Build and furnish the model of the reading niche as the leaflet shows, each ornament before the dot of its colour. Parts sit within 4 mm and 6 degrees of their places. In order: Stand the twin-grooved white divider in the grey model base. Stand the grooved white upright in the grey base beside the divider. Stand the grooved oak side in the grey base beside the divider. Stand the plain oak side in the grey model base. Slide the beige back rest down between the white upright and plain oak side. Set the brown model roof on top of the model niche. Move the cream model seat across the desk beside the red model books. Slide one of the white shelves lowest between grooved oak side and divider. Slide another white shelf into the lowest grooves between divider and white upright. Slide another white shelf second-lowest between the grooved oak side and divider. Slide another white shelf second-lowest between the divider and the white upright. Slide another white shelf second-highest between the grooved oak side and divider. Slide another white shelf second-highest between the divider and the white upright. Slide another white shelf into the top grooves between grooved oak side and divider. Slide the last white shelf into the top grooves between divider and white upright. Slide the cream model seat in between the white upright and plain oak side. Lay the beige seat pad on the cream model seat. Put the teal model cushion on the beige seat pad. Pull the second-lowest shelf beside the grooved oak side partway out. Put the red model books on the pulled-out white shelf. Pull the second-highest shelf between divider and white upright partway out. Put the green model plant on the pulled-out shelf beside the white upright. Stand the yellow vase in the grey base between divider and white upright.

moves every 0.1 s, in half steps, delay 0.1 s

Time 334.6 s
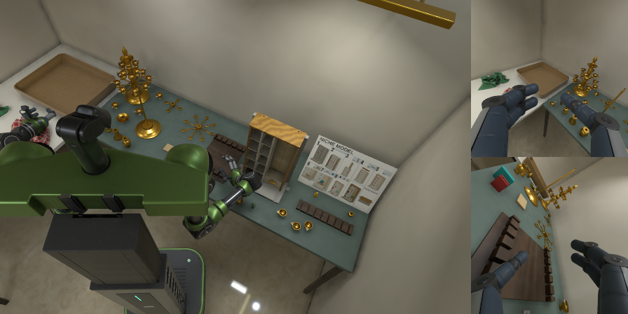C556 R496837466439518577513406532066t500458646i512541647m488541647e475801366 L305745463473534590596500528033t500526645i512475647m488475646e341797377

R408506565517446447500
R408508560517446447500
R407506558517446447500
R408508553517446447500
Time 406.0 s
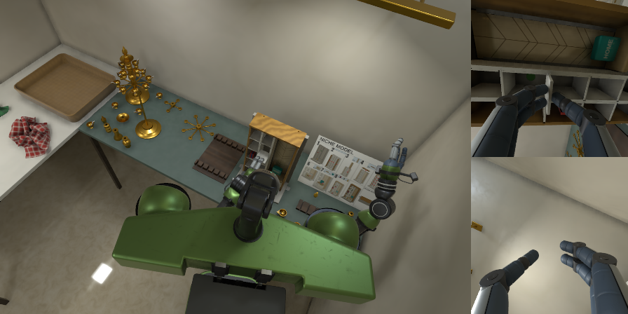C556 R658708405550484585549586487033t500475645i512524647m488524647e590797326 L544803447548511587495599491006t500512646i512488647m488488647e464800335

L496500495t500513500i500487500m500487500
L494500491
L488498478i500493500m500493500
L478500463501502503500
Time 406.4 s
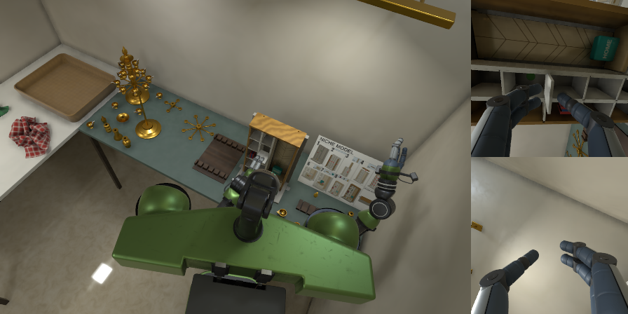C556 R658708405550484585549586487033t500475645i512524647m488524647e590797326 L544803446548511587495599491027t500523646i512478647m488478647e463800335

L475512449502510515500
L476528445503520533500
L482540449505528548500
L489548458506534558500
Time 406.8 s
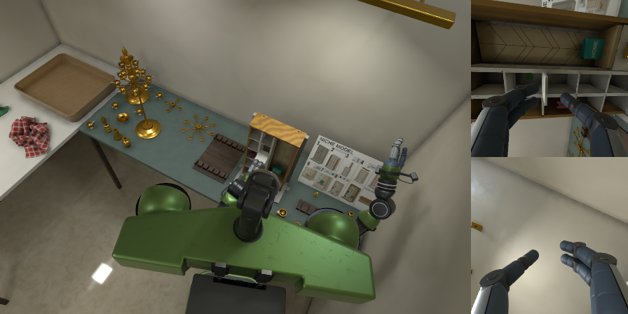C556 R658708405550484585549586487033t500475645i512524647m488524647e590797326 L540806438552515584484598492033t500526646i512475647m488475647e458801329

L494550461506538563500
L496550462505538564500
L494550456504538566500
L494550454504538566500
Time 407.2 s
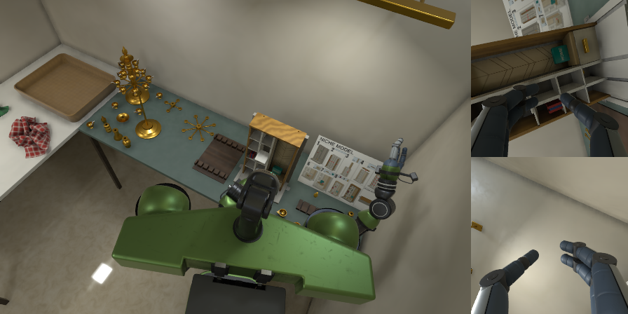C556 R658708405550484585549586487033t500475645i512524647m488524647e590797326 L540814432560530574454589501033t500526646i512475647m488475647e458801328

L492550453504540566500
L492550453505540564500
L493552455503540563500
L494552456503538563500
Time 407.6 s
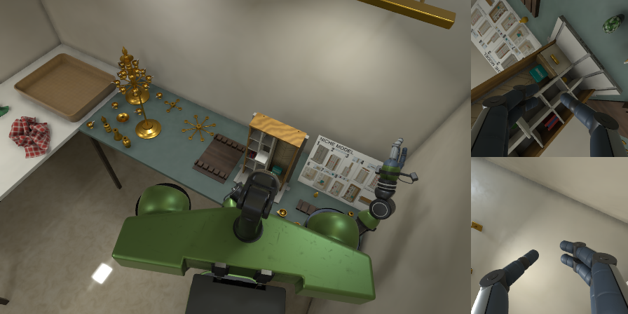C556 R658708405550484585549586487033t500475645i512524647m488524647e590797326 L539824424559554560424562519033t500526646i512475647m488475647e458801328

L496552457503538563500
L496550457504540566500
L496546457504540566500
L494542456503540563500
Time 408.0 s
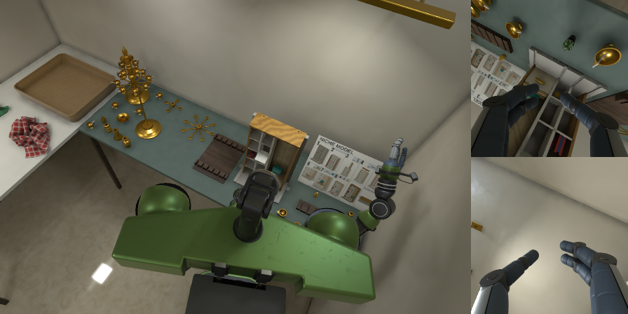C556 R658708405550484585549586487033t500475645i512524647m488524647e590797326 L538832417550571550413535535033t500526646i512475647m488475647e459801329

L494538456502538560500
L493538458502536558500
L496538469501530548500
L499538483502522534500
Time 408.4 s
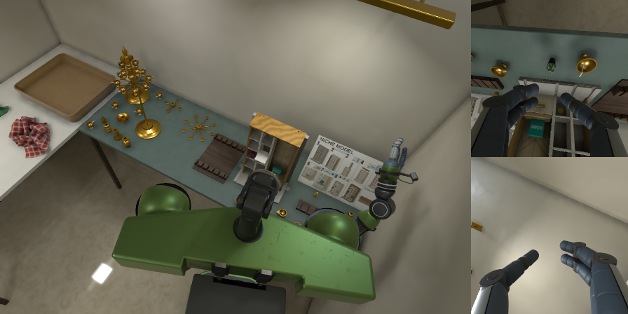C556 R658708405550484585549586487033t500475645i512524647m488524647e590797326 L537839410532585542417504555033t500526646i512475647m488475647e462801331

L501530494502512520500
L501520498
L500510500501502503500
L498506499
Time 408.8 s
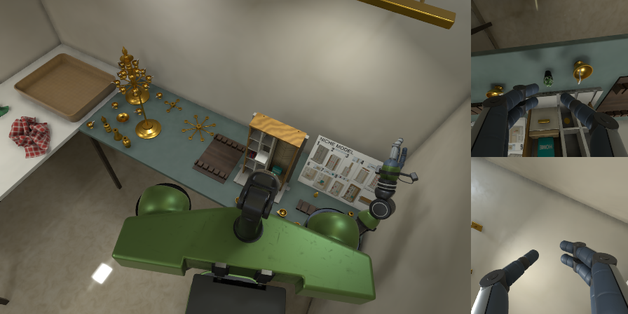C556 R658708405550484585549586487033t500475645i512524647m488524647e590797326 L537845408522589540423491563033t500526646i512475647m488475647e464800332

L498502499
hold
hold
L501516506
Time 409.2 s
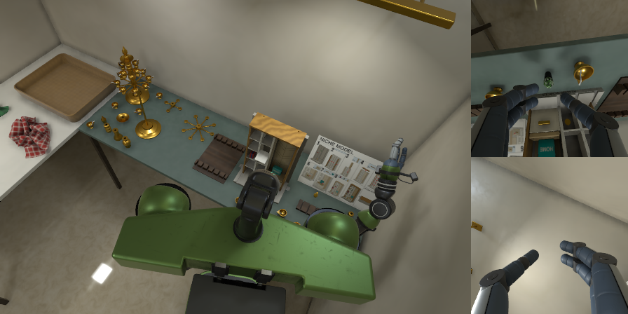C556 R658708405550484585549586487033t500475645i512524647m488524647e590797326 L537846408522589540423491563033t500526646i512475647m488475647e464800332

L506534513
L511552521
L516558524
L514554523
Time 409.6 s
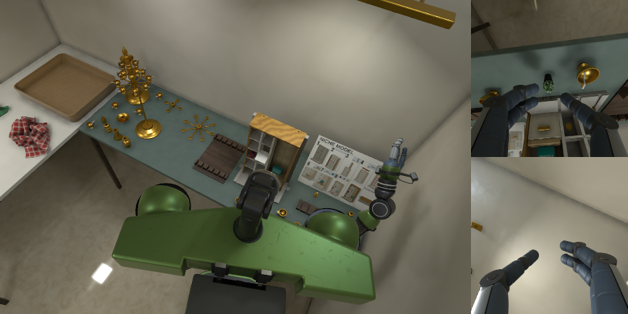C556 R658708405550484585549586487033t500475645i512524647m488524647e590797326 L539853411522589540423491563033t500526646i512475647m488475647e467800333

L509546520
L506532513
L503518507
L501510503
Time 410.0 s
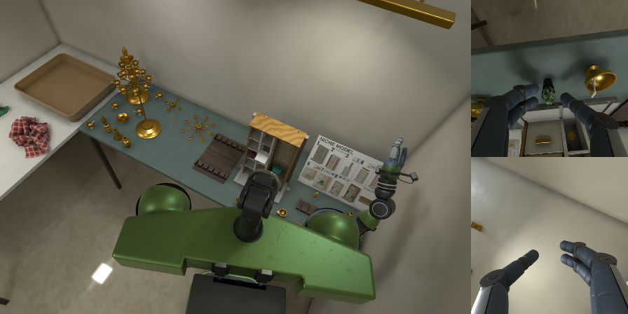C556 R658708405550484585549586487033t500475645i512524647m488524647e590797326 L541859414522589540423491563033t500526646i512475647m488475647e469800335

hold
hold
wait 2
Lt500494500i500506500m500505500
hold
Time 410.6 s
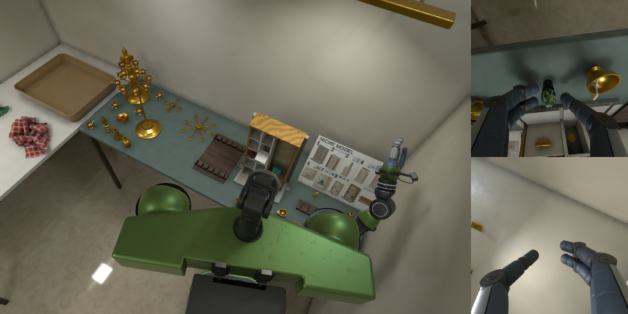C556 R658708405550484585549586487033t500475645i512524647m488524647e590797326 L541860415522589540423491563033t500526646i512475647m488475647e470800336

Lt500494500m500505500
Lt500494500i500506500m500505500
Lt500494500i500506500m500505500
Lt500494500i500506500m500505500
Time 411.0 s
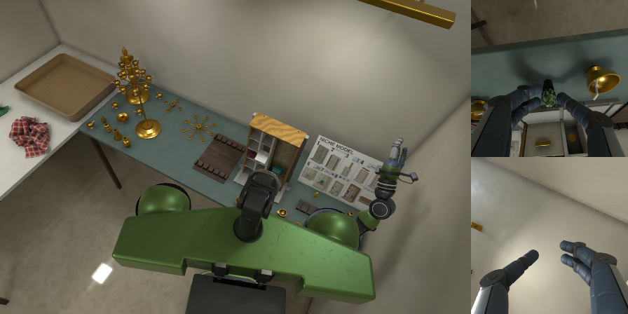C556 R658708405550484585549586487033t500475645i512524647m488524647e590797326 L541860415522589540423491563019t500518646i512482647m488481647e470800336

Lt500499500i500501500m500502500
Lt500496498i500503499m500503499
Lt500493497i500505498m500505498
Lm500504498
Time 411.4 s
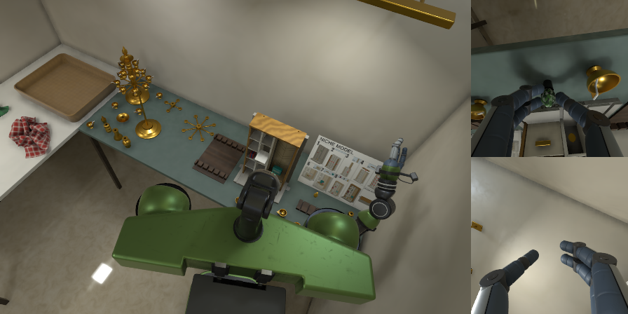C556 R658708405550484585549586487033t500475645i512524647m488524647e590797326 L541860414522589540423491563016t500517646i512484647m488483647e470800336

L498490499t500493498i500506498m500505498
L498472499
L497448501
L498424503
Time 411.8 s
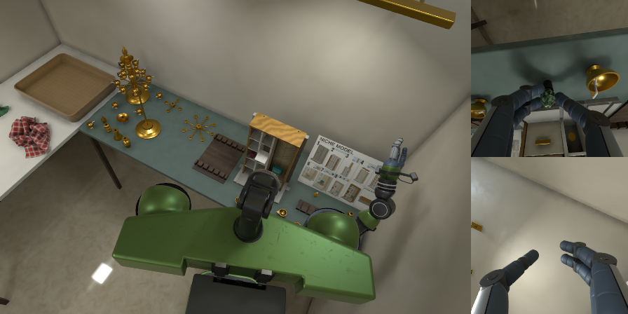C556 R658708405550484585549586487033t500475645i512524647m488524647e590797326 L541858415522589540423491563015t500516646i512484647m488483647e469800335

L499402516
L500386531499500502500
L500374545
L502370553
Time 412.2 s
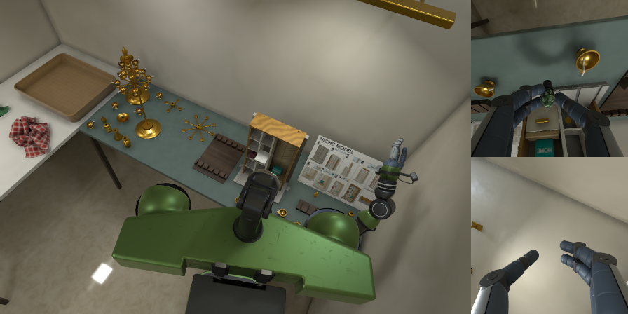C556 R658708405550484585549586487033t500475645i512524647m488524647e590797326 L541842418522589540423491563015t500516646i512484647m488483647e471799337

L503370556
L501368555
L500368552500498500500
L498366548
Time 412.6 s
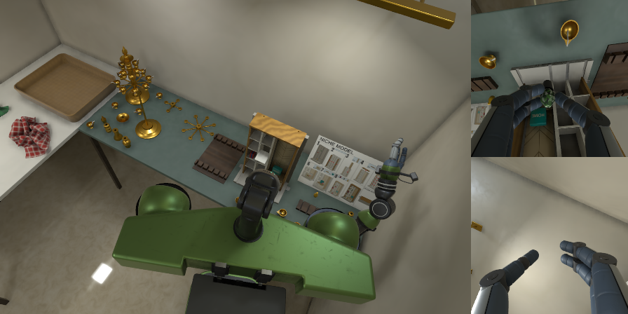C556 R658708405550484585549586487033t500475645i512524647m488524647e590797326 L542823426521589539423491563015t500516646i512484647m488483647e477798342

L496366547
L497366550
L501378559501500498500
L507398573
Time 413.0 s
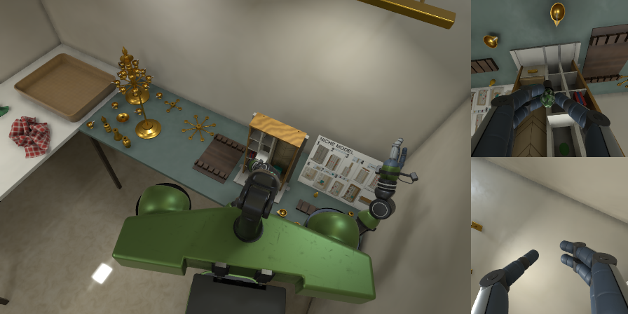C556 R658708405550484585549586487033t500475645i512524647m488524647e590797326 L542799435521590539423491563015t500516646i512484647m488483647e488792355

L513432574
L515470566
L512496548503502499500
L509508527
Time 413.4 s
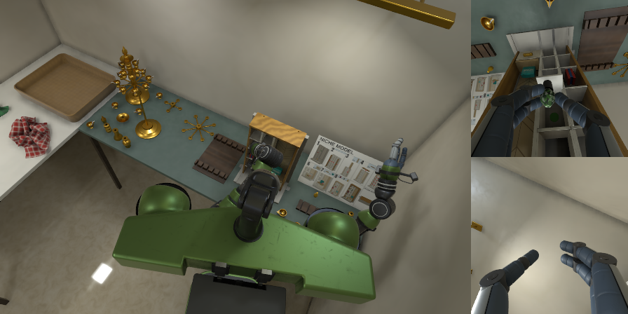C556 R658708405550484585549586487033t500475645i512524647m488524647e590797326 L544788447521589539423491563015t500516646i512484647m488483647e494786363

L504506512
L501504503
hold
hold
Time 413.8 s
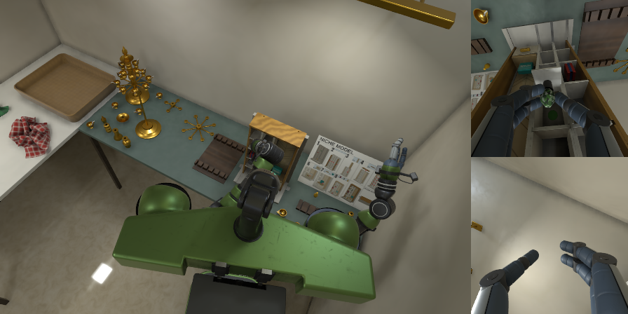C556 R658708405550484585549586487033t500475645i512524647m488524647e590797326 L545790450522589540423491563015t500516646i512484647m488483647e494786364

hold
L497506501501500498500
L497512501
L497518501502500497500
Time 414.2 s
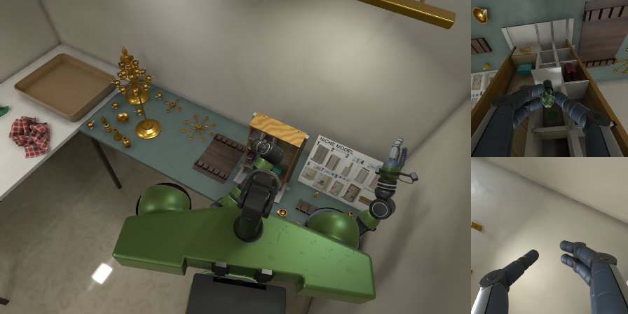C556 R658708405550484585549586487033t500475645i512524647m488524647e590797326 L545790450522589540423491563015t500516646i512484647m488483647e494786364

L497518501502500497500
L497514501
L497510501
L498508499
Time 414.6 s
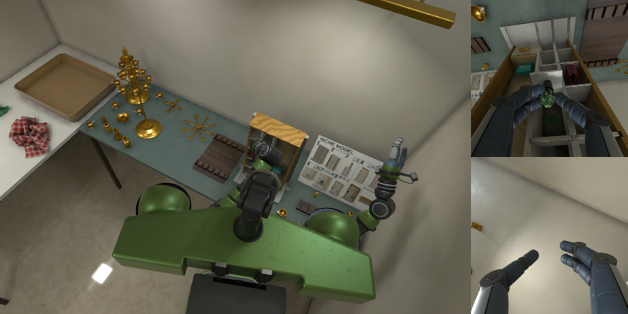C556 R658708405550484585549586487033t500475645i512524647m488524647e590797326 L545793451524588541423491563015t500516646i512484647m488483647e492787363

hold
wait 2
Lt500497499i500503499m500503499
Lt500499500i500499500m500500501
Lt500502500i500498500m500498500
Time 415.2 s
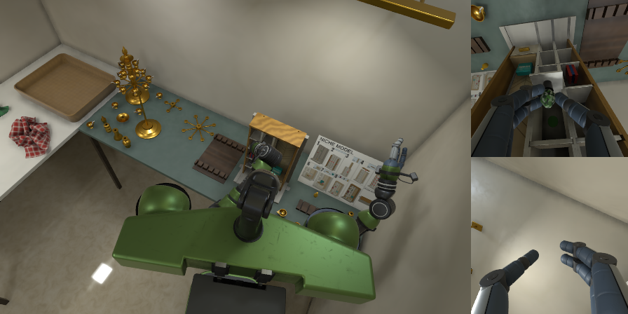C556 R658708405550484585549586487033t500475645i512524647m488524647e590797326 L545794451524588541423491563015t500516646i512484647m488483647e492787362

L497500498t500503500i500497500m500497500
Lt500504500i500496500m500496499
Lt500505500i500495500m500495500
Li500497500m500498500
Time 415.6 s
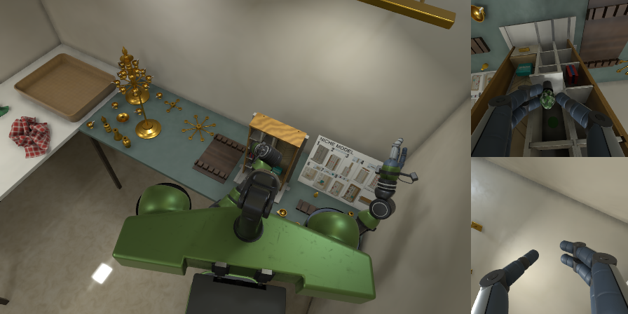C556 R658708405550484585549586487033t500475645i512524647m488524647e590797326 L545794451524588541423491563022t500519646i512481647m488480647e492787362

hold
Lm500501500
hold
L494498491
L488496481
L478496463
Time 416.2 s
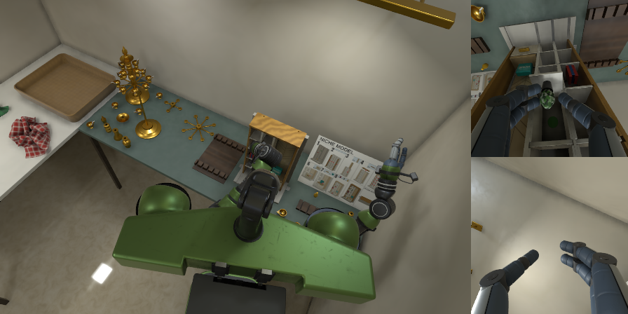C556 R658708405550484585549586487033t500475645i512524647m488524647e590797326 L545794450524588541423491563027t500523646i512479647m488479647e491788362

L468496445
L461510445498492496500
L460534463495482492500
L465550485493472489500
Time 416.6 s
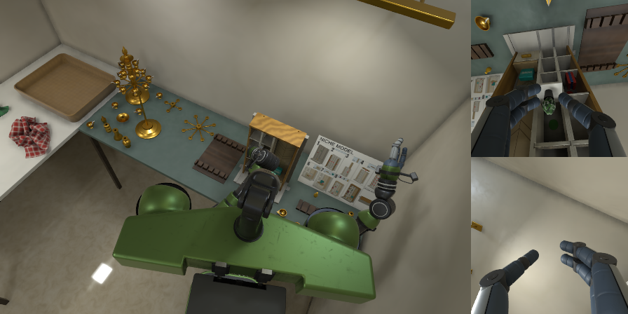C556 R658708405550484585549586487033t500475645i512524647m488524647e590797326 L541794444524588541423492563027t500523646i512479647m488479647e488791358

L472556504491470487500
L484544514492476490500
L494528517
L503512518
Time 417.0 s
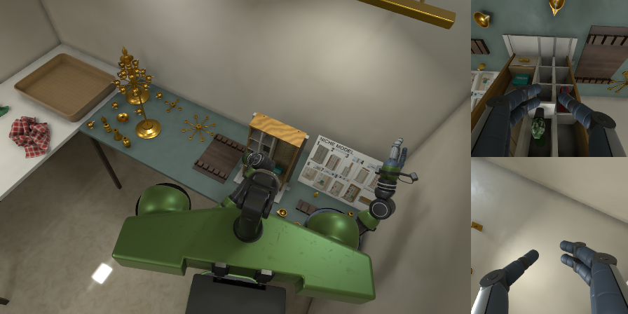C556 R658708405550484585549586487033t500475645i512524647m488524647e590797326 L537803443523588541413500550027t500523646i512479647m488479647e485792356

L510500522500498500500
L514496527
L516496531
L516498531
